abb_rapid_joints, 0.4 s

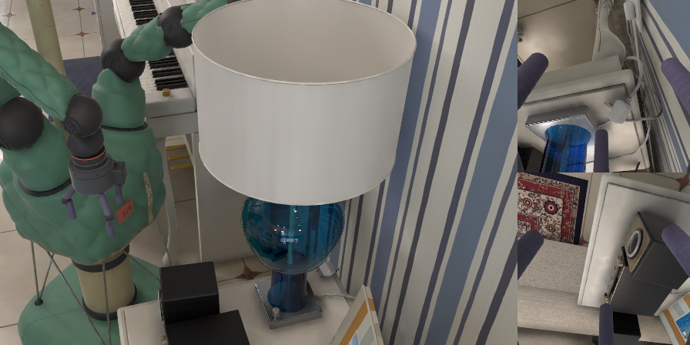R joints 3 -20 28 126 -27 48 16, 305 -241 299, 0 0 -100, 0 100 0, 102. L joints 8 52 1 92 -23 30 -23, 598 202 90, 9 -14 -99, 55 83 -6, 99. Torso joints 66. Camera 1009 -871 1070, -38 71 -59, 88 48 1
T_ROB_R: MoveAbsJ [2.6,-20.1,28.1,126.4,-27.4,48.0,16.4], vmax, fine, tool0;
T_ROB_R: g_MoveTo 101.9;
T_ROB_L: MoveAbsJ [8.3,51.5,1.1,92.1,-22.9,30.2,-22.9], vmax, fine, tool0;
T_ROB_L: g_MoveTo 98.5;
Set_torso [66.0];

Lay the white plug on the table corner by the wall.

Stop;
